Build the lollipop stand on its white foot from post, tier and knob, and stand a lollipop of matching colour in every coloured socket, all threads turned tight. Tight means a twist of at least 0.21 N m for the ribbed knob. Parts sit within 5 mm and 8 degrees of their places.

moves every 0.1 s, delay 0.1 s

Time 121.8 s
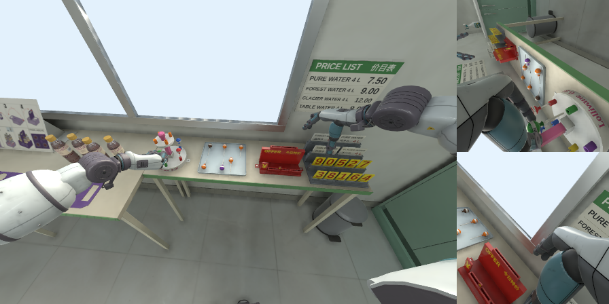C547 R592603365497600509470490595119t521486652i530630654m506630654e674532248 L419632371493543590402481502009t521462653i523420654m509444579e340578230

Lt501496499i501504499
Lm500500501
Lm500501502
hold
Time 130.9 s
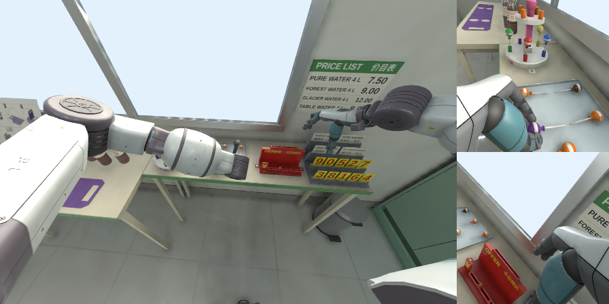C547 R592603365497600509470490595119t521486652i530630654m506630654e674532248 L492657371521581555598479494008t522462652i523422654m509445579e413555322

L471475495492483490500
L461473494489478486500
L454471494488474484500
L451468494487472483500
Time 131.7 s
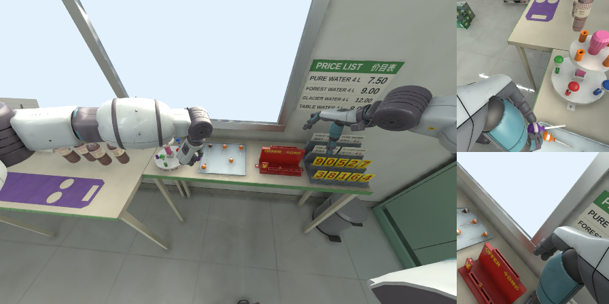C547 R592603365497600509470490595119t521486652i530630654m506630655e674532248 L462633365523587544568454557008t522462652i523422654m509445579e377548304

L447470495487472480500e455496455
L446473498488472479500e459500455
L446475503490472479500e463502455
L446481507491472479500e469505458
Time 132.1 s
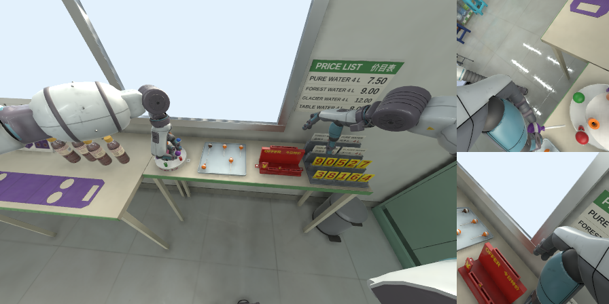C547 R592603365497600509470490595119t521486652i530630654m506630654e674532248 L441621363531587539525453585008t522462652i523422654m509445579e359546286

L447488511493473479500e474508460
L448499515494473478500e480512465
L450512517494473478500e485517471
L454522521493474478500e492522480
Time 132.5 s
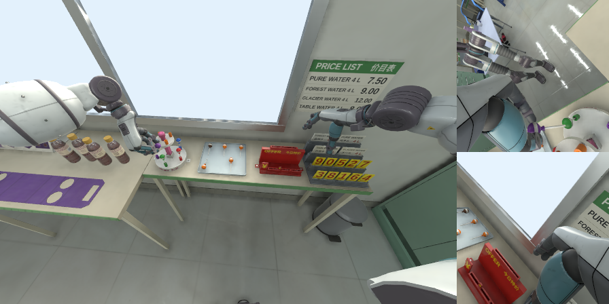C547 R592603365497600509470490595119t521486652i530630654m506630654e674532248 L420615368540580544477463590008t522462652i523422654m509445579e348549270

L461528525493474478500e498526490
L472529527493475479500e503526498
L483529525493479482500
L493522522495484487500
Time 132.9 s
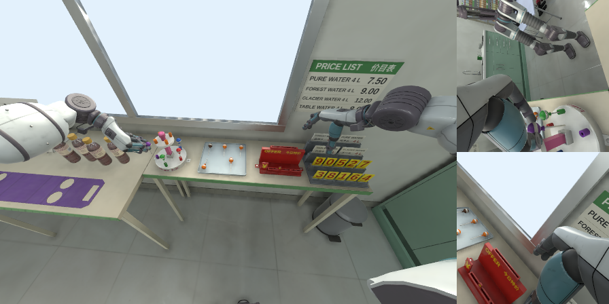C547 R592603365497600509470490595119t521486652i530630654m506630655e674532248 L404625378546572552437486576008t522462652i523422654m509445579e347559265

L499517516496489492500e509523505
L501511509498494495500e506519502
hold
hold
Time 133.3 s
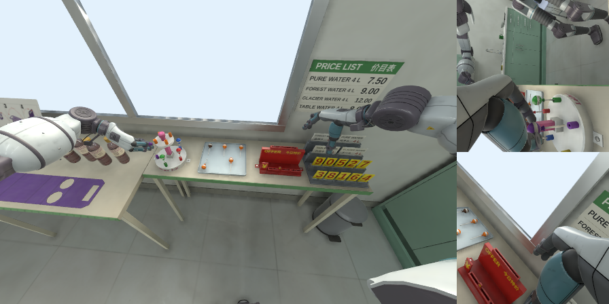C547 R592603365497600509470490595119t521486652i530630654m506630654e674532248 L402632385548569555424501565008t522462652i523422654m509445579e350568267

L500499500
L500501500500499500500
hold
L500500500
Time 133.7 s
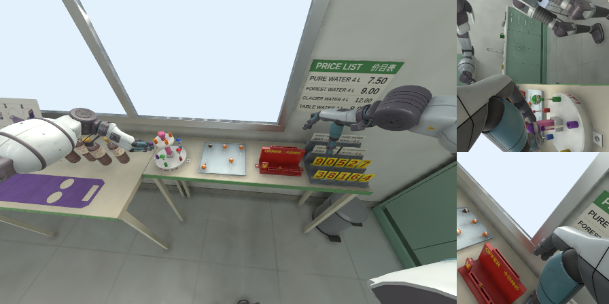C547 R592603365497600509470490595119t521486652i530630654m506630654e674532248 L402632385548568555423501564008t522462652i523422654m509445579e350568267

hold
L500501500
L501503501
L501505501
L500506500
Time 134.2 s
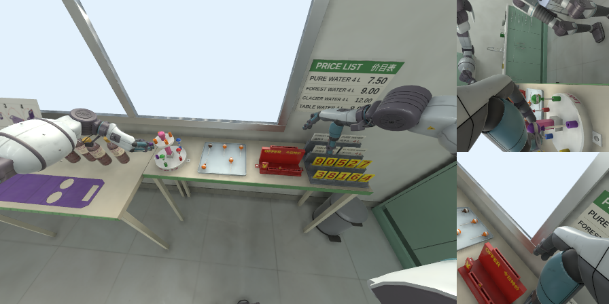C547 R592603365497600509470490595119t521486652i530630654m506630654e674532248 L402632385547568556423501564008t522462652i523422654m509445579e350568267

L499507500t502491498i502510497
L500505500
hold
L500500500
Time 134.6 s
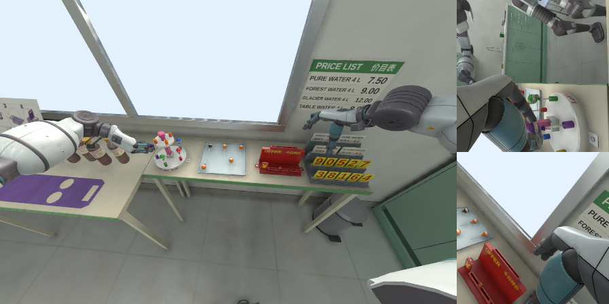C547 R592603365497600509470490595119t521486652i530630654m506630654e674532248 L402635385547568555423501564008t522462653i524422654m509445579e351570267

hold
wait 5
L499505500
L499511500
L500513500e505512501
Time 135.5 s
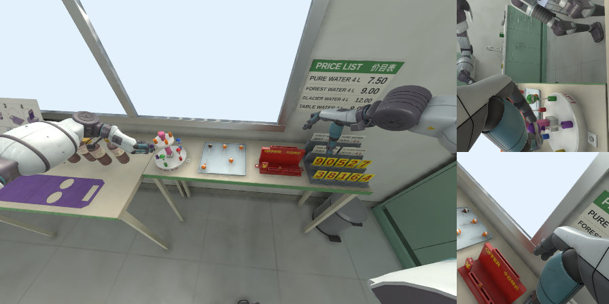C547 R592603365497600509470490595119t521486652i530630654m506630654e674532248 L401636385547568556423501564008t522462653i524422654m509445579e351570268

L501510500t501493498i501507498e505513500
Lt500498500i500502500e503508500
Lt500501500i500499500
hold
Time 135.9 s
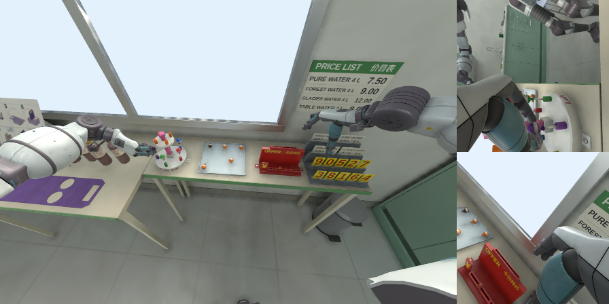C547 R592603365497600509470490595119t521486652i530630654m506630655e674532248 L402640385548568555423501564009t522463653i524421655m509445579e353575268

Lt501501500
Lt501501500i500499500
Lt501503500i500497500
Lt500507500i499493500m500501504
Lt499506500m500501508
